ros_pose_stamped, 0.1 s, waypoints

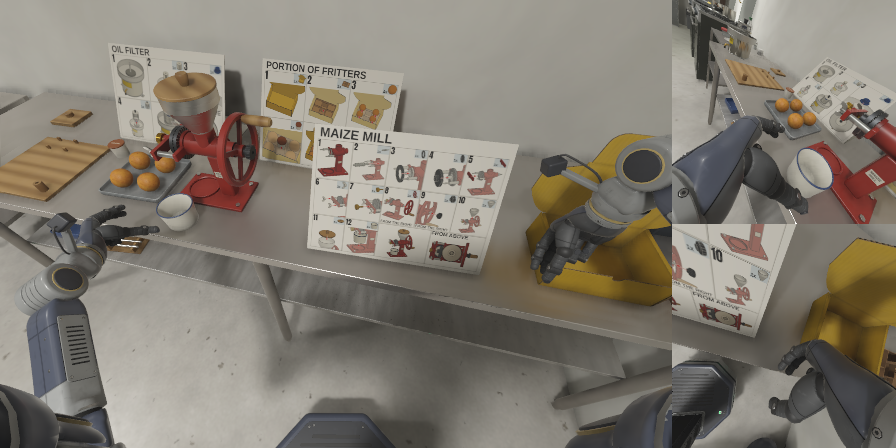R 385 -384 964, -50 29 -82, 70 -41 -58, 42, tips 15 18 124, 24 75 125, 6 76 125, -10 40 66, -21 39 59. L 546 468 916, 78 -42 -47, -48 -88 0, 96, tips 15 12 123, 24 -106 124, 6 -106 126, -10 -40 66, -22 -39 60. Base. Head 0 50. Camera 109 0 1423, 64 0 -77, 0 -100 0
right_pose: {position: {x: 0.3852, y: -0.3838, z: 0.9639}, orientation: {x: -0.827, y: -0.474, z: 0.152, w: 0.262}}
right_gripper: {position: 0.0425}
right_thumb: {thumb_x: 0.0148, thumb_y: 0.0180, thumb_z: 0.1243}
right_index: {index_x: 0.0236, index_y: 0.0754, index_z: 0.1252}
right_middle: {middle_x: 0.0062, middle_y: 0.0756, middle_z: 0.1250}
right_ring: {ring_x: -0.0099, ring_y: 0.0401, ring_z: 0.0662}
right_little: {little_x: -0.0215, little_y: 0.0395, little_z: 0.0594}
left_pose: {position: {x: 0.5462, y: 0.4678, z: 0.9158}, orientation: {x: 0.830, y: -0.211, z: 0.501, w: 0.125}}
left_gripper: {position: 0.0960}
left_thumb: {thumb_x: 0.0146, thumb_y: 0.0123, thumb_z: 0.1229}
left_index: {index_x: 0.0240, index_y: -0.1058, index_z: 0.1242}
left_middle: {middle_x: 0.0062, middle_y: -0.1059, middle_z: 0.1258}
left_ring: {ring_x: -0.0101, ring_y: -0.0404, ring_z: 0.0658}
left_little: {little_x: -0.0217, little_y: -0.0393, little_z: 0.0597}
base: {forward: 0.0000, left: 0.0000, turn_left: 0.000}
head: {pan: 0.002, tilt: 0.871}

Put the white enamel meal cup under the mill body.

right_pose: {position: {x: 0.3855, y: -0.3836, z: 0.9638}, orientation: {x: -0.827, y: -0.473, z: 0.146, w: 0.266}}
right_thumb: {thumb_x: 0.0140, thumb_y: 0.0178, thumb_z: 0.1244}
right_index: {index_x: 0.0244, index_y: 0.0753, index_z: 0.1252}
right_ring: {ring_x: -0.0099, ring_y: 0.0411, ring_z: 0.0656}
right_little: {little_x: -0.0209, little_y: 0.0396, little_z: 0.0589}
left_pose: {position: {x: 0.5915, y: 0.4428, z: 0.8880}, orientation: {x: 0.831, y: -0.212, z: 0.498, w: 0.127}}
left_thumb: {thumb_x: 0.0146, thumb_y: 0.0116, thumb_z: 0.1231}
left_index: {index_x: 0.0240, index_y: -0.1065, index_z: 0.1242}
left_middle: {middle_x: 0.0061, middle_y: -0.1060, middle_z: 0.1258}
left_ring: {ring_x: -0.0102, ring_y: -0.0402, ring_z: 0.0656}
left_little: {little_x: -0.0215, little_y: -0.0393, little_z: 0.0598}
base: {forward: 0.0000, left: 0.0001, turn_left: 0.001}
head: {pan: 0.005, tilt: 0.870}
